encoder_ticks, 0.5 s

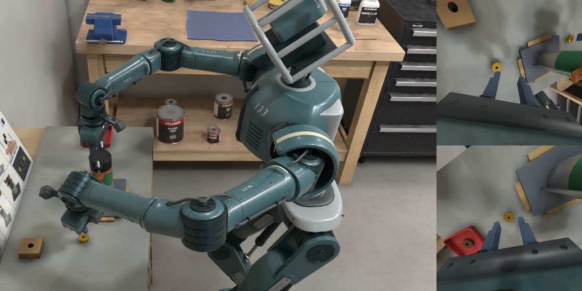R joints 91 16 -94 67 -87 87 -116, 558 -77 67, -1 0 -100, 23 97 0, 38. L joints 99 43 -108 78 -60 68 -2, 547 197 78, 1 -41 -91, -50 -80 35, 38. Torso joints 368. Base. Camera 356 1043 988, -11 -78 -61, -99 8 7
3089,2232,978,2808,1058,3043,728,38,3180,2540,820,2939,1370,2818,2021,38,368,0,0,2048

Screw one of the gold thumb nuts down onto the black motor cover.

3084,2230,976,2807,1054,3038,722,38,3180,2539,820,2938,1370,2818,2021,38,368,0,0,2048
